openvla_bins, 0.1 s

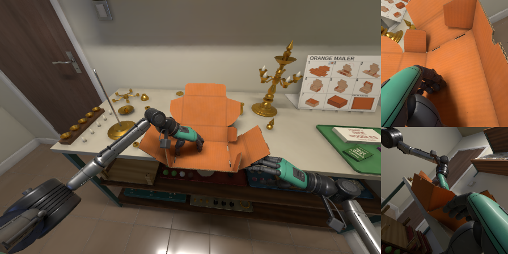R 247 177 490, -66 25 71, -63 -70 -34, 77, tips 15 0 124, 21 93 125, 4 92 125, -12 94 122, -28 95 107. L -5 103 567, 2 74 67, -97 18 -17, 75, tips 15 -1 124, 20 -91 126, 4 -90 125, -12 -92 122, -28 -94 107. Base. Head 7 33. Camera 1288, -2 -75 -66

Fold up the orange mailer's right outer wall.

126 122 126 123 127 116 208 128 128 128 128 128 128 128 129 128 128 128 128 128 128 128 128 128 128 128 128 128 196 128 128 128 128 128 128 128 128 128 128 128 128 128 128 128 128 128 128 128 128
